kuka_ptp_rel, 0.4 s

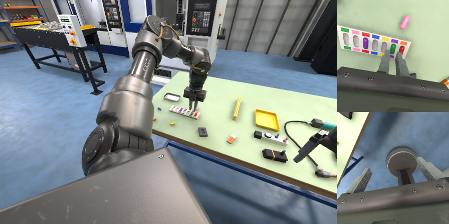R joints 147 -13 -131 94 -27 51 -153, 454 52 236, 0 0 -100, 0 -100 0, 110. L joints -49 126 19 86 -56 25 153, 483 587 51, 0 0 -100, 61 -79 0, 15. Torso joints 621. Camera 87 78 528, 33 71 -63, 90 -43 0

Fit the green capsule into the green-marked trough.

R: PTP_REL {A1 -0.03, A2 -0.08, A3 -0.01, A4 -0.12, A5 -0.01, A6 0.07, A7 -0.01}
L: PTP_REL {A1 -1.59, A2 -0.27, A3 0.36, A4 -0.33, A5 0.99, A6 -0.61, A7 0.64}
